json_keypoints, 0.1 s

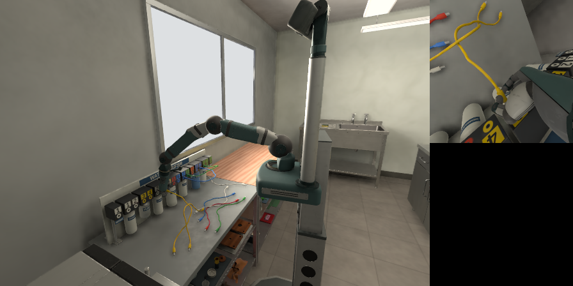R 713 50 172, 22 -58 -78, 2 81 -59, 1, tips 20 36 105, 18 60 108, 6 45 62. Base. Camera -1 1002 768, 36 -90 -25, -93 -37 -4
{"arm": {"points": [686.0, 119.6, 266.5, 712.5, 41.7, 178.6, 712.9, 58.8, 166.1], "thumb": [20.0, 36.4, 105.3], "index": [18.1, 59.7, 107.7], "middle": [6.3, 45.5, 61.7]}, "base": [0.0, 0.0, 0.000]}

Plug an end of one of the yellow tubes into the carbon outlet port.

{"arm": {"points": [686.0, 119.6, 266.5, 712.5, 42.2, 178.3, 712.8, 58.3, 166.5], "thumb": [19.6, 44.2, 101.9], "index": [19.4, 51.4, 103.3], "middle": [6.3, 45.5, 61.6]}}
